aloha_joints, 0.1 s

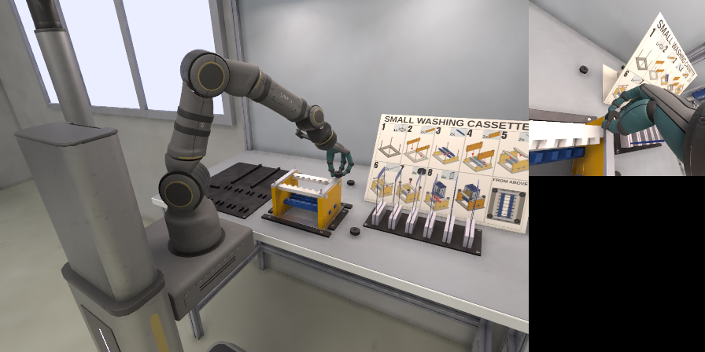R joints 59 12 32 114 -25 21 24, 461 -225 125, -1 1 -100, 83 -56 -2, 15, tips 16 25 106, 21 52 104, 1 54 103. Torso joints 517. Base. Camera -356 -546 502, 74 55 -40, 56 -82 -8
[1.035, 0.214, 0.554, 1.990, -0.428, 0.368, 0.420, 0.19, 0.016, 0.025, 0.106, 0.021, 0.052, 0.104, 0.001, 0.054, 0.103, 0.517, 0.000, 0.000, 0.000]

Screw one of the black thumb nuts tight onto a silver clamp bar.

[0.655, 0.233, 0.295, 1.938, -0.849, 0.639, 1.309, 0.01, 0.017, 0.056, 0.092, 0.018, 0.037, 0.098, 0.004, 0.039, 0.095, 0.517, 0.000, 0.000, 0.000]
